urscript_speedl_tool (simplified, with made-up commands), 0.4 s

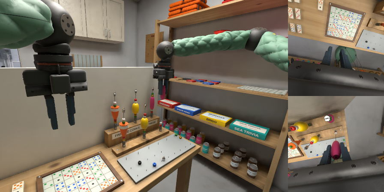R 104 154 701, 0 100 0, 77 0 64, 26. L -189 144 299, 0 100 0, 77 0 63, 24. Camera 401, 1 25 97, 100 -3 0

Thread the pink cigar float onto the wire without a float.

right: speedl(in_tool([0.000, -0.001, 0.057, 0.00, 0.00, 0.00]), a=5)
right: rq_move(200)
left: speedl(in_tool([0.000, 0.000, 0.000, 0.00, 0.00, 0.00]), a=5)
left: rq_move(199)
